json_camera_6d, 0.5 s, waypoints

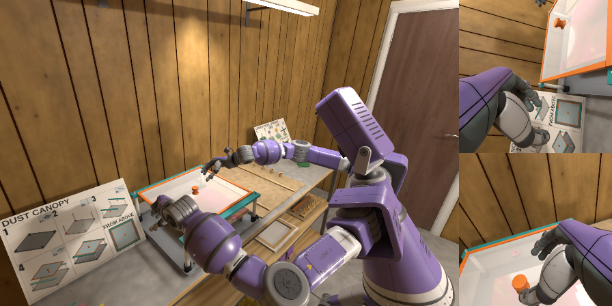R -109 103 1058, -68 73 5, -33 -37 87, 57, tips 15 11 124, 23 83 125, 7 83 126, -10 40 66. L -248 225 750, -67 63 38, 6 57 -82, 38, tips 15 -20 125, 24 -73 126, 7 -73 125, -10 -40 66. Base. Camera 1644, 1 -92 -40
{"right": {"position": [-0.109, 0.103, 1.058], "rotation": [-0.652, -0.577, -0.493, -0.332, -0.367, 0.869], "gripper": 0.057, "thumb": [0.015, 0.011, 0.124], "index": [0.023, 0.083, 0.125], "middle": [0.007, 0.083, 0.126], "ring": [-0.010, 0.040, 0.066]}, "left": {"position": [-0.248, 0.225, 0.750], "rotation": [0.738, 0.527, 0.422, 0.064, 0.568, -0.821], "gripper": 0.038, "thumb": [0.015, -0.020, 0.125], "index": [0.024, -0.073, 0.126], "middle": [0.007, -0.073, 0.125], "ring": [-0.010, -0.040, 0.066]}, "base": [0.000, 0.000, 0.000]}

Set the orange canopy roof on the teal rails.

{"right": {"position": [-0.015, 0.062, 1.054], "rotation": [-0.653, -0.575, -0.492, -0.335, -0.363, 0.869], "gripper": 0.058, "thumb": [0.015, 0.010, 0.124], "index": [0.023, 0.083, 0.125], "middle": [0.007, 0.083, 0.126], "ring": [-0.010, 0.040, 0.065]}, "left": {"position": [-0.248, 0.225, 0.750], "rotation": [0.737, 0.527, 0.422, 0.065, 0.567, -0.821], "gripper": 0.038, "thumb": [0.015, -0.020, 0.125], "index": [0.023, -0.072, 0.126], "middle": [0.007, -0.073, 0.125], "ring": [-0.010, -0.040, 0.066]}, "base": [0.000, 0.000, 0.000]}
